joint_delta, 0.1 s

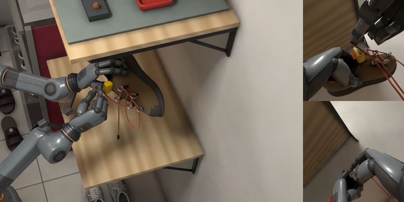R joints -4 7 -18 123 0 -3 83, 568 -105 336, 55 81 19, 71 -58 41, 0, tips 14 38 123, 24 53 124, 6 45 63, -14 42 57. L joints 27 13 -37 87 -98 -33 119, 656 -57 304, 95 -27 -18, -19 0 -98, 58, tips 17 -9 124, 27 -81 125, 6 -85 125, -16 -88 121. Torso joints 654. Camera 323 -1005 1558, 25 53 -81, 93 -36 5

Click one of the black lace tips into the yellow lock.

R509499503491502500500501t504513495i499486494m500500500r500499501 L499501499504497498504485t506449484i500528494m500515497r494506500
